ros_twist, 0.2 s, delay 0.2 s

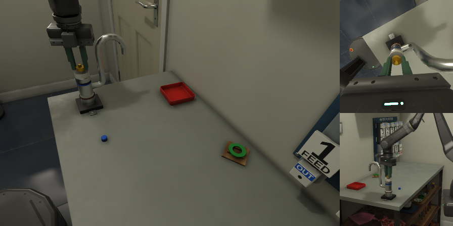R 535 -89 162, 0 0 -100, 80 -60 0, 24. Base. Camera 300 -671 481, 58 48 -66, 68 -73 7

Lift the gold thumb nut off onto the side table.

twist: {linear: {x: 0.004, y: -0.004, z: 0.004}, angular: {x: -0.03, y: 0.02, z: 2.16}}
gripper: {position: 0.000}
cmd_vel: {linear: {x: 0.000, y: 0.000}, angular: {z: 0.00}}
